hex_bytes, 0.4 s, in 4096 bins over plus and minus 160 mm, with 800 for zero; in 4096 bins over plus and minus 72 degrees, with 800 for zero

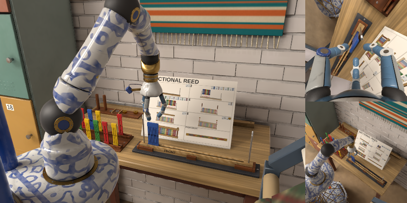R -20 489 1000, -1 100 -5, 38 5 92, 42, tips 0 -29 146, 25 15 146, -25 14 146. Base. Camera 664, -1 39 92, 100 3 0

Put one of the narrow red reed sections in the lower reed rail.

BA58F46BF7E28107FEB3B800800800800800800800800800800800800
